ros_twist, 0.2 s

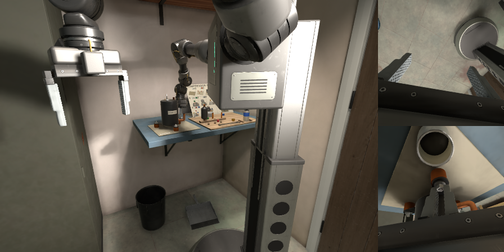R 305 -600 58, 9 44 -89, -98 21 0, 13. L 400 299 283, 0 0 -100, -73 -69 0, 110. Base. Camera 206 650 356, 2 -96 -28, -100 -1 -3

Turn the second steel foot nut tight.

right_twist: {linear: {x: -0.004, y: 0.000, z: 0.000}, angular: {x: 0.00, y: 0.02, z: -1.92}}
right_gripper: {position: 0.000}
left_twist: {linear: {x: 0.000, y: 0.000, z: 0.000}, angular: {x: 0.00, y: 0.00, z: 0.00}}
left_gripper: {position: 0.110}
cmd_vel: {linear: {x: 0.000, y: 0.000}, angular: {z: 0.00}}
